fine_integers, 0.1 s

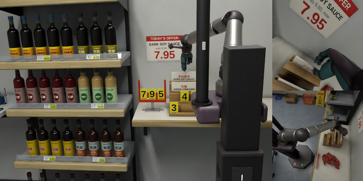R 702 150 261, 4 -1 -100, 100 -8 4, 18, tips 15 30 124, 24 63 126, 6 64 125, -10 40 66, -21 39 59. Camera -1272 354 656, 96 6 -26, 5 -100 -4
70213,14999,26108,22847,21047,426,1838,1526,3005,12391,2388,6327,12558,639,6359,12528,-1007,4031,6612,-2148,3871,5926

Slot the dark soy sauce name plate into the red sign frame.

70243,15231,24127,22856,21046,401,1836,1489,3023,12407,2376,6386,12519,668,6396,12546,-1010,4029,6585,-2121,3861,5922
